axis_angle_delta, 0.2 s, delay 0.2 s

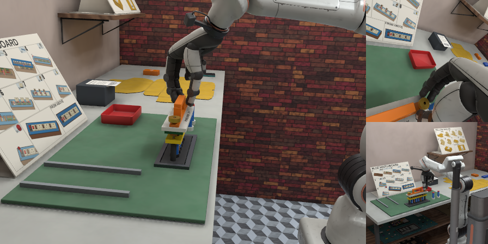R 541 -61 133, 0 1 -100, 71 -71 -1, 28, tips 21 42 177, 34 90 178, 9 92 178, -14 58 88, -31 57 80. Base. Camera 439 895 368, 10 -95 -30, -99 -12 4

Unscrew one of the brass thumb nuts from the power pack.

position: 0.1 0.0 -0.1; rotation: -0.09 0.07 -0.99 9.6; gripper: 2.8; thumb: 0.0 0.0 0.0; index: 0.0 0.1 0.0; middle: 0.0 0.0 0.0; ring: 0.0 0.0 0.5; little: 0.1 -0.1 0.4
